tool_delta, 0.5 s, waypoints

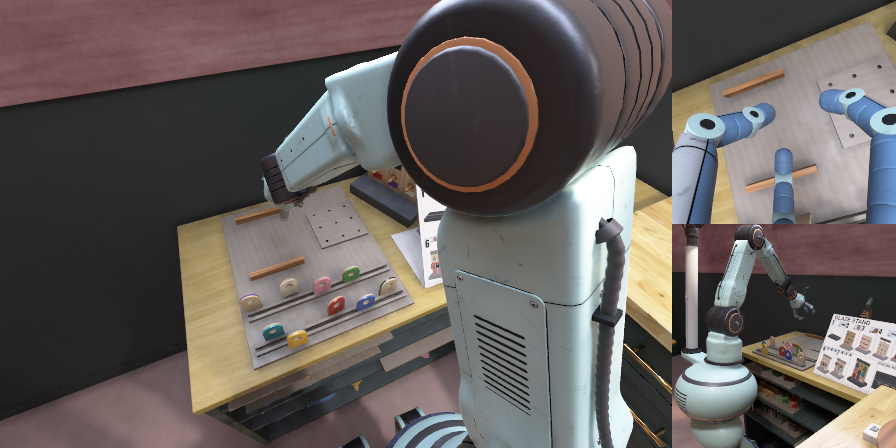R -122 480 525, -19 73 66, 82 49 -30, 50, tips 0 -17 147, 36 21 147, -36 20 147. Base. Camera 697, 0 75 66, 100 0 0

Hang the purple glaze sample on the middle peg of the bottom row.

R359543473448501542501i499499500m500500500 B500500500
